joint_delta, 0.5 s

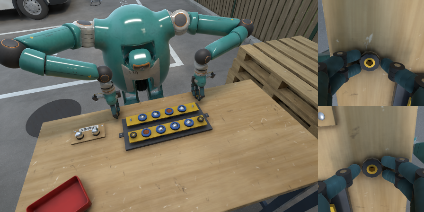R joints 101 66 -106 141 76 -64 -82, 281 -174 869, 0 0 -100, -100 2 0, 31, tips 0 -24 145, 12 23 146, -12 24 147. L joints 47 82 -50 142 -104 84 71, 278 269 868, 0 1 -100, 100 0 0, 28, tips 0 23 145, 12 -23 147, -12 -22 146. Torso joints 472. Base. Camera 924 -73 1493, -70 14 -70, 24 97 -5

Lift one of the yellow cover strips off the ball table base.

R531519520512550487485502t500499500i500501500m500500500 L544518537515576529508520t500514500i500488500m500486500 B500500500
